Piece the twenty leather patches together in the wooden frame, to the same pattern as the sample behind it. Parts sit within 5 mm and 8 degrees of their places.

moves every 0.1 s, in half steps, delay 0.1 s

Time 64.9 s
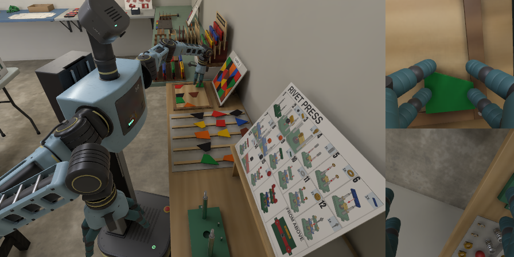C539 R458630312499600500586500550112t519434631i519566631m481566631r481434631e390609302 L507679593477597500502500600029t518524630i519478630m481471632r481528631e465606544

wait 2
L500498496
hold
L500498496
hold
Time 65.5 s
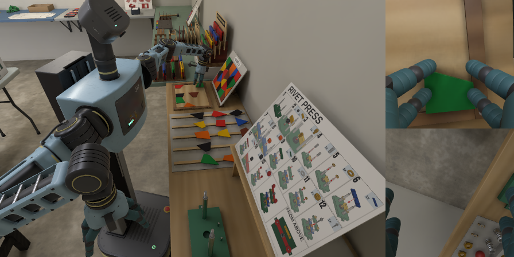C539 R458630312499600500586501550112t519434631i519566631m481566631r481434631e390609302 L508679593477597500502500600029t518524630i519478630m481471632r481528631e464606544

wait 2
L499502497500498500500
L500504496500496500500
L500506496
L499506497
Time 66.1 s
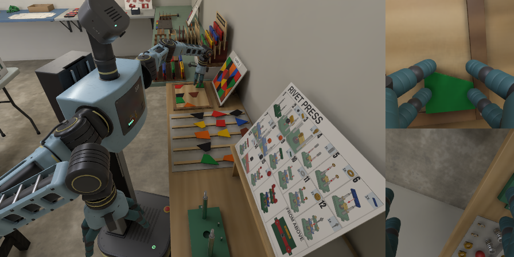C539 R458630312499600500586501550112t519434631i519566631m481566631r481434631e390609302 L508679592477597500500500600029t518524630i519478630m481471632r481528631e465606544

hold
L500500500
Lt500504501i500496501m500503499r500497499
L500496500t500510501i500489501m500496499r500504499
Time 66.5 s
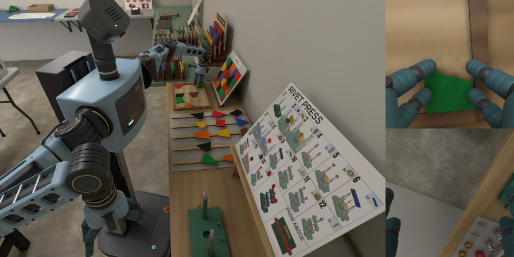C539 R458630312499600500586501550112t519434631i519566631m481566631r481434631e390609302 L508680592476597500500500600029t518524630i519478630m481471632r481528631e465606544

Lt500513501i500485501m500491500r500509500
Li500487500m500491500r500509500
Li500492500
hold
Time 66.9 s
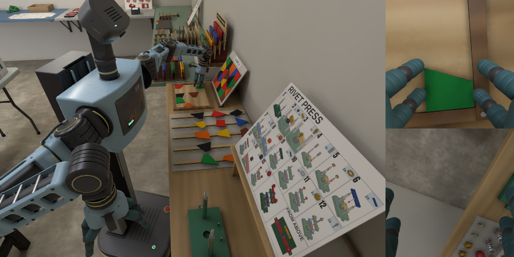C539 R458630312499600500586501550112t519434631i519566631m481566631r481434631e390609302 L508680592476597500500500600056t518537631i519464631m481464631r481536631e465606544

hold
hold
L499488497
L500476489500502500500t500503500i500497500m500497500r500503500
L506470461500508500500
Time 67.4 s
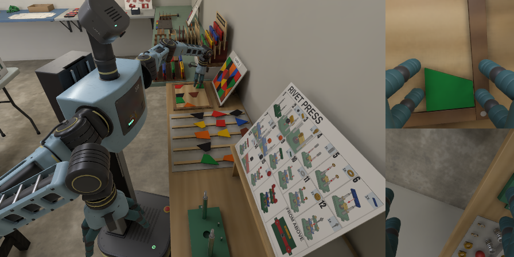C539 R458630312499600500586501550112t519434631i519566631m481566631r481434631e390609302 L508679592477597500500500600059t518538631i519462631m481462631r481537631e465606544

L515470428500514500500e450504509
L523476390500526500500e446510509
L530484364500536500500
L534492349500546500500
